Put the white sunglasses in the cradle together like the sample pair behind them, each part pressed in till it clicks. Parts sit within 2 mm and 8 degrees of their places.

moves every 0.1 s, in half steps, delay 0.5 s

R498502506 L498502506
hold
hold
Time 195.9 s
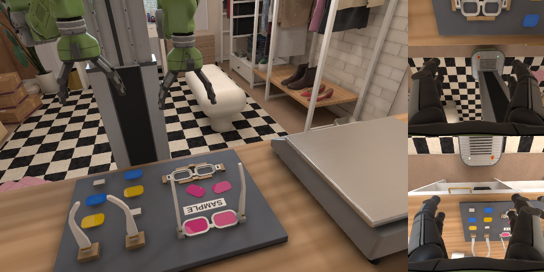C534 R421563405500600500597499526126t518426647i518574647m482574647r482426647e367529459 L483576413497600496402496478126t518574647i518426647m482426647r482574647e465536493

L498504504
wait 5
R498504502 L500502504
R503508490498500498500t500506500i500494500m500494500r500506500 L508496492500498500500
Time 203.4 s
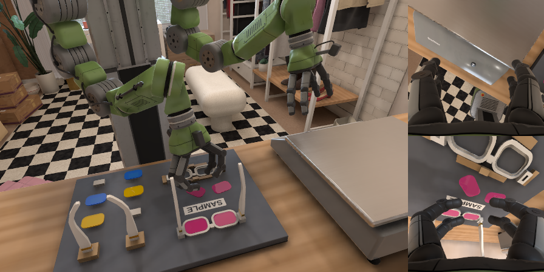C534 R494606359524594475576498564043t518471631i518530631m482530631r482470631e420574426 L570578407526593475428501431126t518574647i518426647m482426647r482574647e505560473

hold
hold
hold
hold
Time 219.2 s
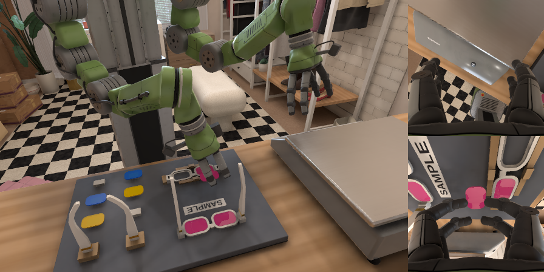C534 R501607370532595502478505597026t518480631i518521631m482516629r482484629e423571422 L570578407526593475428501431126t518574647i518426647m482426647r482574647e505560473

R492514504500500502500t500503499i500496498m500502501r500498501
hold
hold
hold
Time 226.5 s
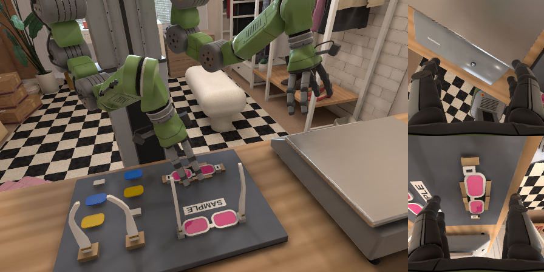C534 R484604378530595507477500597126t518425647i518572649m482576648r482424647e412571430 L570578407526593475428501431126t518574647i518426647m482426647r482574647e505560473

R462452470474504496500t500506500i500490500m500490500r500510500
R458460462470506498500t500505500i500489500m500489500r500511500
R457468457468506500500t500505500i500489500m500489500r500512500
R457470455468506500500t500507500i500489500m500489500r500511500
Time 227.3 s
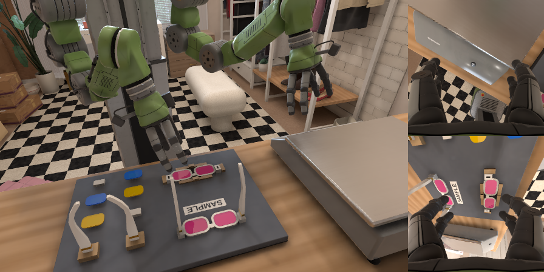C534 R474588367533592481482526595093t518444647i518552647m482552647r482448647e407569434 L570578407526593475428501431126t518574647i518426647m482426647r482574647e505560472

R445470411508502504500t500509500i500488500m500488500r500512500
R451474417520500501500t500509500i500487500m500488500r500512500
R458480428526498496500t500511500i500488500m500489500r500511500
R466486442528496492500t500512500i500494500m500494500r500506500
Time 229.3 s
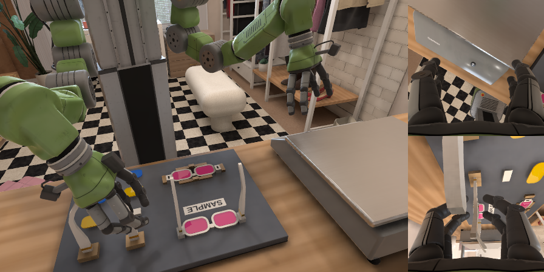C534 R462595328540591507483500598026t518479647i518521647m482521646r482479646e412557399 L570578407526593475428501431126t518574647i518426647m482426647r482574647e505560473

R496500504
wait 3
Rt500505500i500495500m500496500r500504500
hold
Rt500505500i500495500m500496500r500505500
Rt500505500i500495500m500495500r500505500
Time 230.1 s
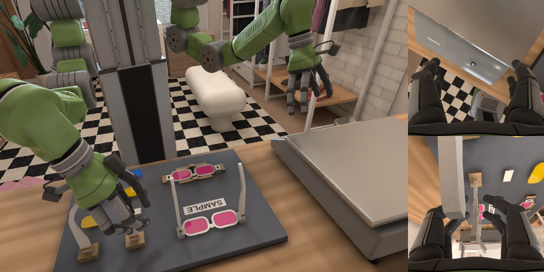C534 R463595328540591507483500598026t518479647i518521647m482521646r482479646e412558399 L570578407526593475428501431126t518574647i518426647m482426647r482574647e505560473

Rt500505500i500495500r500505500
Rt500505500i500495500m500496500r500505500
Rt500505500i500495500m500495500r500505500
Rt500505500i500495500r500505500
Rt500505500i500495500m500495500r500505500
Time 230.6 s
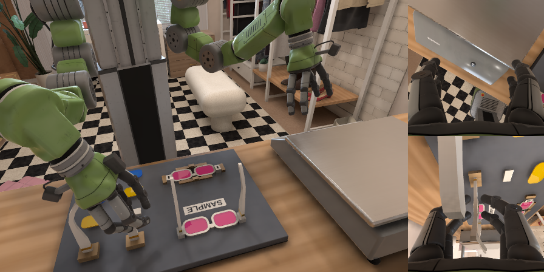C534 R462595328540591507483500598016t518484647i518516647m482517646r482483646e412558399 L570578407526593475428501431126t518574647i518426647m482426647r482574647e505560473

Rt500500499i500499499m500495500r500505500
Rt500500499m500495500r500505500
Rm500495500
Rt500514494i500481492m500485492r500515492
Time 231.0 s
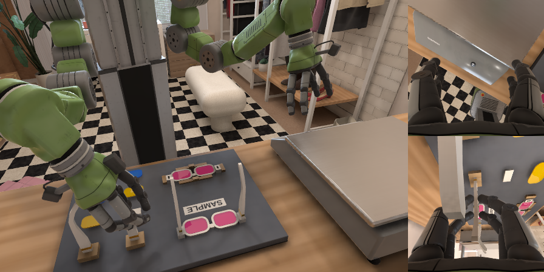C534 R463595328540591507483500598005t518490647i518511647m482512646r482489647e412558399 L570578407526593475428501431126t518574647i518426647m482426647r482574647e505560473

Rt500525487i500466480m500469480r500531479
Rt500533479i500456467m500460467r500541466
hold
Rr500539468
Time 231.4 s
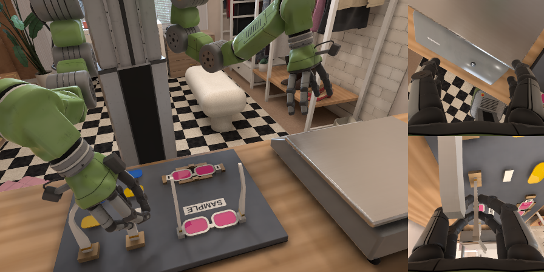C534 R462595328540591507483500598004t518490647i518511647m482508647r482493647e412558399 L570578407526593475428501431126t518574647i518426647m482426647r482574647e505560473

Rt500530480m500462470r500539469
hold
hold
R496490506
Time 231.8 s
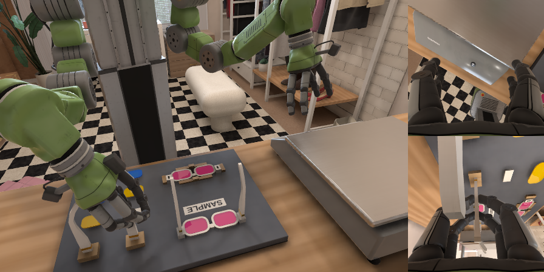C534 R463595328540591507483500598000t518494646i518509646m482505645r482496645e412558399 L570578407526593475428501431126t518574647i518426647m482426647r482574647e505560473

R498480508
R505480520498506502500
R514486535498512504500
R523490553494524506500
R532490566491536509500
R541490576490548507500
R547488579492558502500
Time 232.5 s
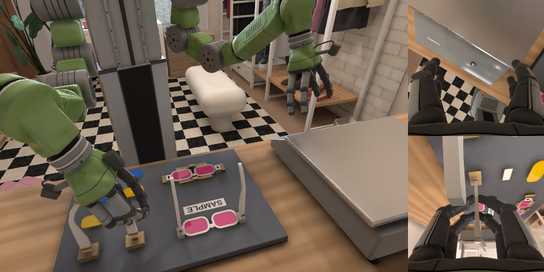C534 R463592329540591506483500599000t518494646i518509646m482505645r482496645e412557400 L570578407526593475428501431126t518574647i518426647m482426647r482574647e505560473

R549488573498564498500
R550486565504564494500
R556488559508564492500
R557490555509564491500
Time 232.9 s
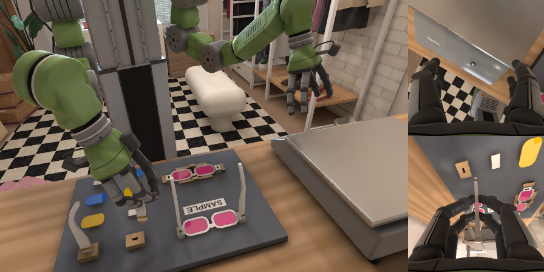C534 R468590337536593496499504600000t518494646i518509646m482505645r482496645e413561409 L570578407526593475428501431126t518574647i518426647m482426647r482574647e505560473

R560492556509564491500
R562498558509562491500
R562504564506560494500
R560512566502558496500
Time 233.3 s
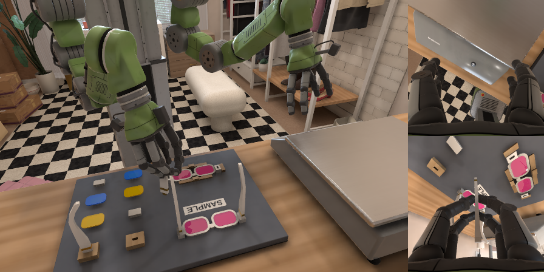C534 R478587352531593478542507590000t518494646i518509646m482505645r482496645e415568422 L570578407526593475428501431126t518574647i518426647m482426647r482574647e505560473

R552518561498548500500
R541522552498536500500
R526526534498522500500
R511528519498512500500
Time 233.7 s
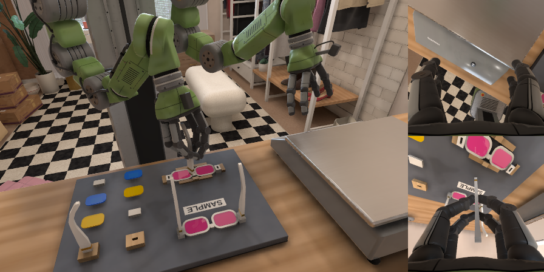C534 R491585363524593471579499562000t518494646i518509646m482505645r482496645e422568425 L570578407526593475428501431126t518574647i518426647m482426647r482574647e505560472

R501518510
hold
hold
hold
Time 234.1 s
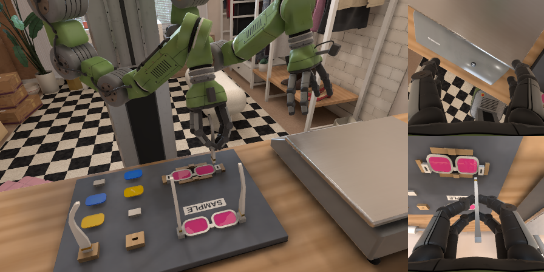C534 R502588375513592464595498530000t518494646i518509646m482505645r482496645e431568430 L570578407526593475428501431126t518574647i518426647m482426647r482574647e505560473

hold
hold
R494502502
hold
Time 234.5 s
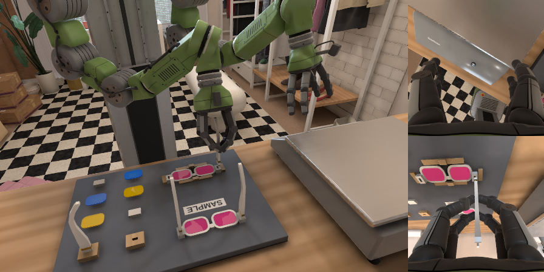C534 R504592377511592462597499525000t518494646i518509646m482505645r482496645e432570431 L570578407526593475428501431126t518574647i518426647m482426647r482574647e505560473

hold
R494500502
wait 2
R494502502498502500500
R494506502
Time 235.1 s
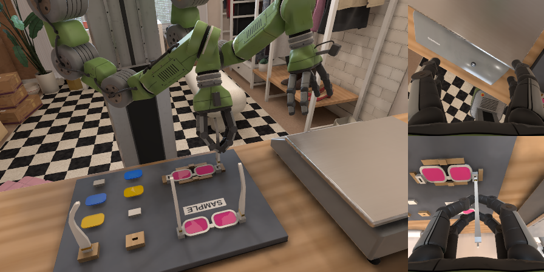C534 R504592377511592463597498525000t518494646i518509646m482505645r482496645e431570431 L570578407526593475428501431126t518574647i518426647m482426647r482574647e505560473

hold
R496504504
R496504504
R496506504
R496508502
R496508502
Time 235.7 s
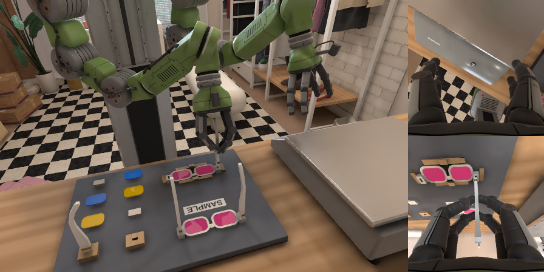C534 R504593377511592462597499524000t518494646i518509646m482505645r482496645e431570431 L570578407526593475428501431126t518574647i518426647m482426647r482574647e505560473

hold
hold
hold
R494508504
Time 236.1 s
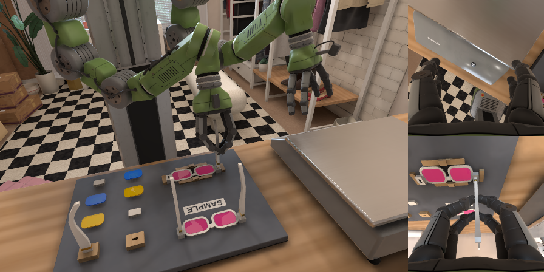C534 R504594377511592462597499524000t518494646i518509646m482505645r482496645e431571432 L570578407526593475428501431126t518574647i518426647m482426647r482574647e505560473

R494516504
R496518504
R496520502
R494522502
R494524502
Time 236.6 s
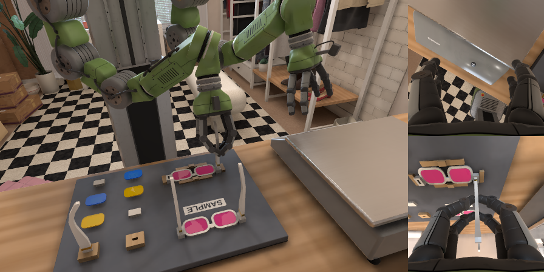C534 R504595377511592462597499524000t518494646i518509646m482505645r482496645e431571432 L570578407526593475428501431126t518574647i518426647m482426647r482574647e505560473

hold
R494522502
R494516502
R492508502
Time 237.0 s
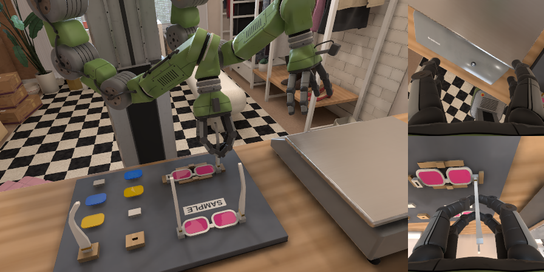C534 R504596377512592461597498524000t518494646i518509646m482505645r482496645e430572432 L570578407526593475428501431126t518574647i518426647m482426647r482574647e505560473

R494502502
R494496502
R494496504
R494496504
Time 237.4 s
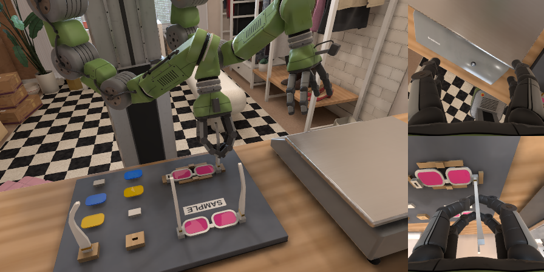C534 R504596377512592462597498524000t518494645i518509646m482505645r482496645e431572432 L570578407526593475428501431126t518574647i518426647m482426647r482574647e505560472

hold
hold
hold
hold
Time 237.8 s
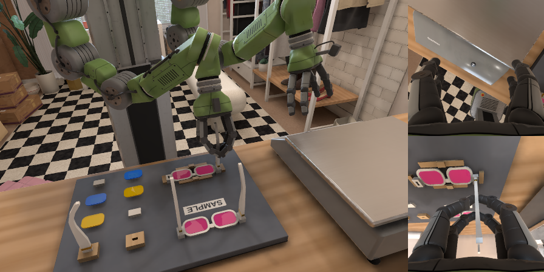C534 R504595377511592462597498524000t518494646i518509646m482505645r482496645e431572432 L570578407526593475428501431126t518574647i518426647m482426647r482574647e505560472

hold
R496502502t500516491i500475487m500478487r500522487
R496506504t499500500i500499500m500499500r500501500
Rt500499500i500501500m500501500r500499500
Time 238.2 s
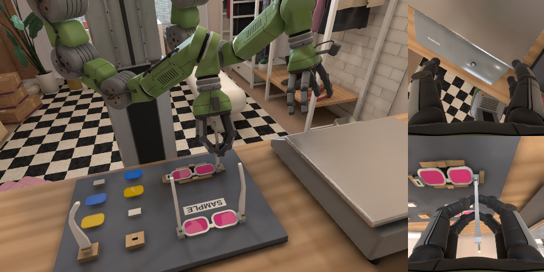C534 R504595377511592462597499524000t518494646i518509646m482505645r482496645e431571432 L570578407526593475428501431126t518574647i518426647m482426647r482574647e505560473

Rt500499500i500501500m500501500r500499500
R494502502t500499499i500501499m500501499r500499499
R494498504t500498499i500502499m500502499r500498499
R493484510t500490500i500508499m500509500r500491500
R493468516t500488501i500511500m500512501r500487501
R491454523500502500500i500509500m500511501
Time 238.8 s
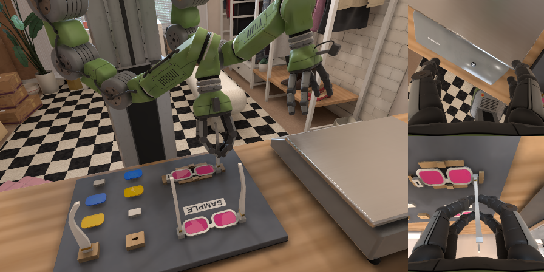C534 R504595377511592462597498524003t518492646i518511647m482507646r482493646e431572432 L570578407526593475428501431126t518574647i518426647m482426647r482574647e505560473

R492448527500504500500i500504501m500507501
R492444533502508498500r500496500
R492442535502512496500r500498500
R489446525502514494500m500501500
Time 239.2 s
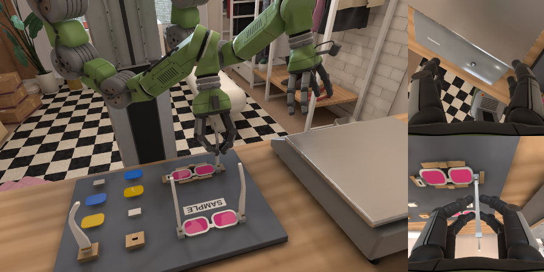C534 R503593378511592462597499524013t518486646i518515646m482511645r482489645e430571432 L570578407526593475428501431126t518574647i518426647m482426647r482574647e505560473

R482454505502516494500
R471464478504518492500
R457472453506524492500
R446476431508532492500
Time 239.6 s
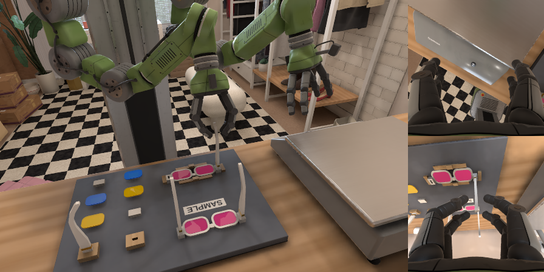C534 R502582383511592462598497520027t518479647i518522647m482520646r482480646e431566433 L570578407526593475428501431126t518574647i518426647m482426647r482574647e505560473

R439474418508540492500
R430476408508548494500
R422478403510556495500
R418480403510560497500
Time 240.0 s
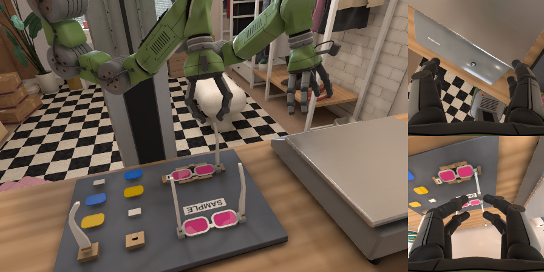C534 R499573381511592462599491508027t518479647i518522647m482521646r482479646e431560433 L570578407526593475428501431126t518574647i518426647m482426647r482574647e505560473

R414484405506562500500
R413492413506564504500
R409500417504564508500
R405516426503564512500
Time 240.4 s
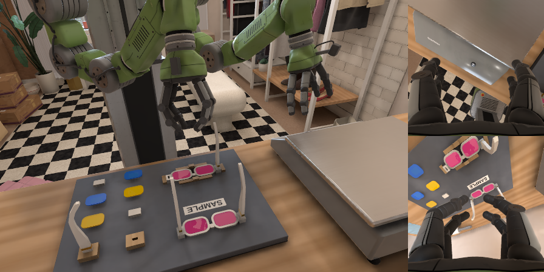C534 R484567360503594467595486470027t518479647i518522647m482521646r482479646e429553422 L570578407526593475428501431126t518574647i518426647m482426647r482574647e505560473

R406532436501560514500
R411550451499552516500
R422562465499544516500
R435566478497536514500
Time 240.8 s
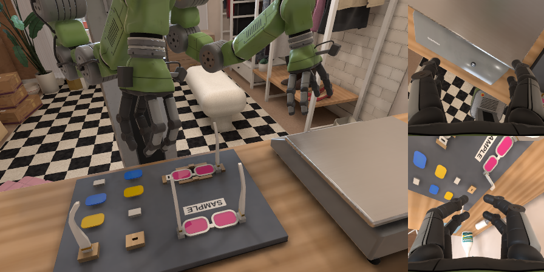C534 R468565341488595472576491436027t518479647i518522647m482521646r482479646e428545414 L570578407526593475428501431126t518574647i518426647m482426647r482574647e505560473

R445564487497528512500
R455560493497520510500
R462556496496514508500
R470546500
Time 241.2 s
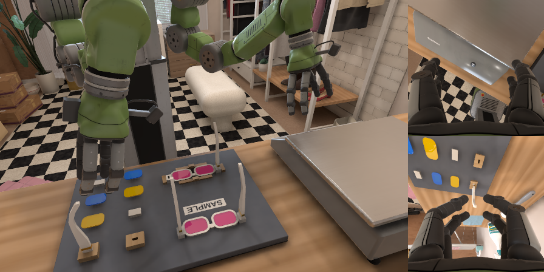C534 R448573326468593482545499411027t518479647i518522647m482521646r482479646e426542403 L570578407526593475428501431126t518574647i518426647m482426647r482574647e505560473

R476540503498502502500
R480534505
R482528505
R486516507
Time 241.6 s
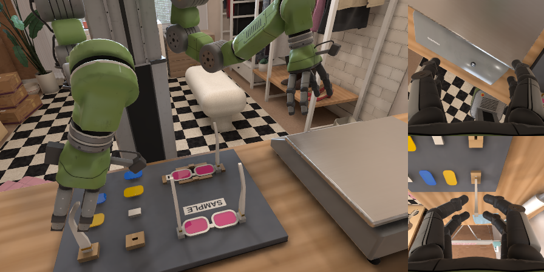C534 R438587322457590489527501404027t518479647i518522647m482521646r482479646e425550398 L570578407526593475428501431126t518574647i518426647m482426647r482574647e505560473

hold
hold
hold
hold
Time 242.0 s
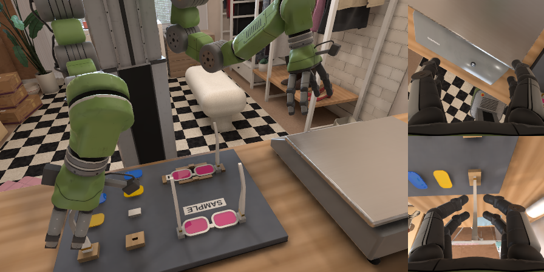C534 R434595321456589489524500403027t518479647i518522647m482521646r482479646e423558397 L570578407526593475428501431126t518574647i518426647m482426647r482574647e505560473

hold
R499498510
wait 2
R496498508
hold
R497496510t500503500i500497500m500497500r500502500
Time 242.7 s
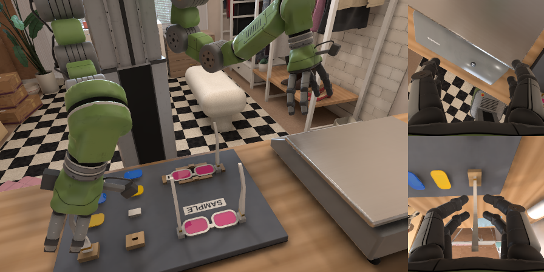C534 R433597321456589488525500403027t518479647i518522647m482521646r482479646e422560398 L570578407526593475428501431126t518574647i518426647m482426647r482574647e505560473

Rt500505500i500494500m500495500r500504500
Rt500505500
R496498508t500505500i500494500m500495500r500504500
Rt500505500i500494500m500495500r500504500
Rt500505500i500494500m500495500r500504500
Rt500505500i500494500m500495500r500504500
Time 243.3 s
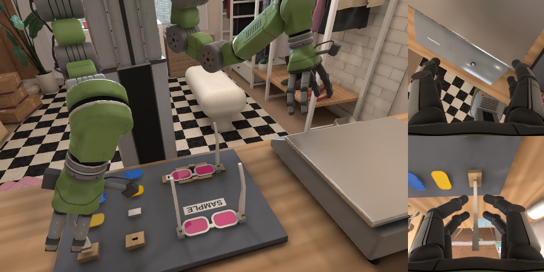C534 R433596321456589488525500403026t518480647i518521647m482521646r482479646e423560398 L570578407526593475428501431126t518574647i518426647m482426647r482574647e505560473

Rt500505500i500494499m500495500r500505500
Rt500505500i500494499m500495500
Rt501500500i500499499m500495500r500505500
Rt500499499m500495500r500505500
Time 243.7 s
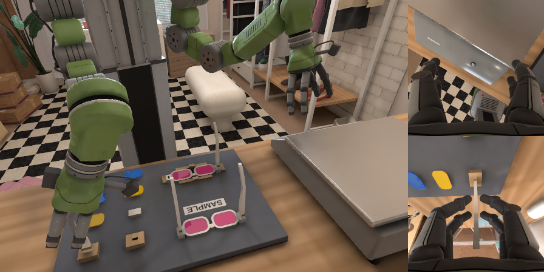C534 R433596321456589488525500403012t518486647i518514647m482515647r482484646e423560398 L570578407526593475428501431126t518574647i518426647m482426647r482574647e505560473

Rr500505500
Rr500505500
Rt500513495i500483492m500484491r500516492
Rt500525487i500468480m500468478r500531479
